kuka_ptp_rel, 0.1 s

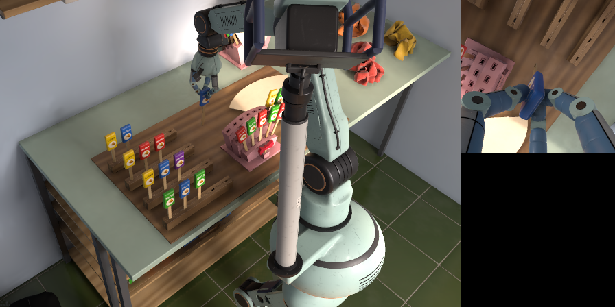R joints 0 13 99 5 59 -3, 464 13 260, 1 7 -100, 100 1 1, 5, tips 0 -19 146, 5 3 146, -6 3 146. Torso joints 271. Base. Camera -436 800 1242, 48 -50 -73, -67 -74 6

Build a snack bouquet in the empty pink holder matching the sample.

PTP_REL {A1 2.34, A2 -2.53, A3 2.24, A4 0.66, A5 0.64, A6 -2.62}
GRIP(4.9)
